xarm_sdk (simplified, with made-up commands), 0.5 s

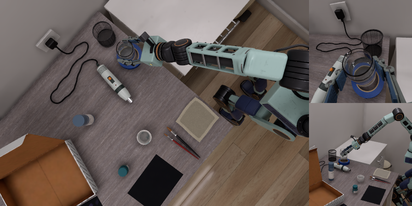R 653 372 108, 69 35 -64, 45 -89 -1, 69. Camera 408 487 1047, 2 -3 -100, -76 -65 1
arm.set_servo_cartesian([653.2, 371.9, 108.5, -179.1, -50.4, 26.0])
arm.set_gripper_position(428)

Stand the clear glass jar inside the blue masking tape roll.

arm.set_servo_cartesian([653.9, 368.3, 94.3, -179.1, -50.4, 24.5])
arm.set_gripper_position(320)
